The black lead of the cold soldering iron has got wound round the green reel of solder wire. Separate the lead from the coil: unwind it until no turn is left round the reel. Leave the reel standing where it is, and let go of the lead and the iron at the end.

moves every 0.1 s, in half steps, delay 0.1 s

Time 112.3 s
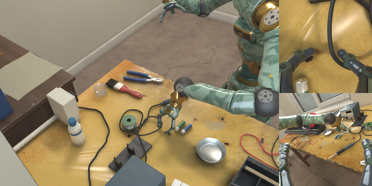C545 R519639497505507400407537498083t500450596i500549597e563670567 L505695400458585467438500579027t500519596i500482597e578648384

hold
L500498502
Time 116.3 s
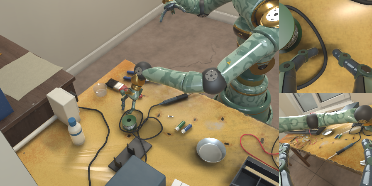C545 R519639497505507400407537498083t500450596i500549597e563670567 L471697424456583465438500579016t500513596i500487597e547652414

Lt500496500
Lt500495500i500505500
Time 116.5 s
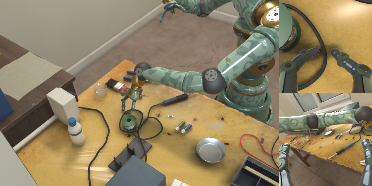C545 R519639497505507400407537498083t500450596i500549597e563670567 L470697424456583465438500579012t500511596i500488597e547652414

Lt500495500i500505500
Lt500495500i500505500
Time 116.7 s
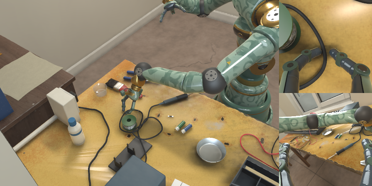C545 R519639497505507400407537498083t500450596i500549597e563670567 L470697425456583465438500579008t500509596i500491597e547652414

Lt500495500i500505500
Lt500495500i500505500
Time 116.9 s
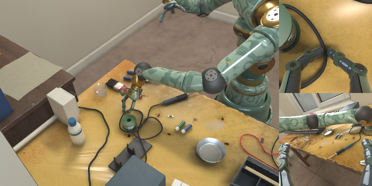C545 R519639497505507400407537498083t500450596i500549597e563670567 L470697425456583465438500579004t500507597i500493597e547652414

L504500497t500494500i500506500
L506490499t500493499i500507499
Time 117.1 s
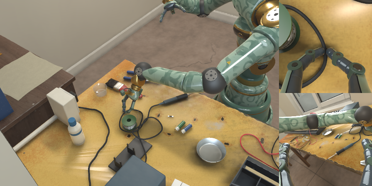C545 R519639497505507400407537498083t500450596i500549597e563670567 L470697425456583465438500579001t500506597i500494598e547652414

L508478499t500492499i500508499
L508464500t500489495i500515493
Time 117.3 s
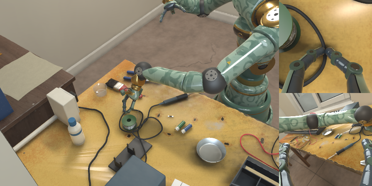C545 R519639497505507400407537498083t500450596i500549597e563670567 L471696425456583465438500579000t500505598i500494599e547652413

L509458502t500478485i500531476
L508462500t500469472i500540455
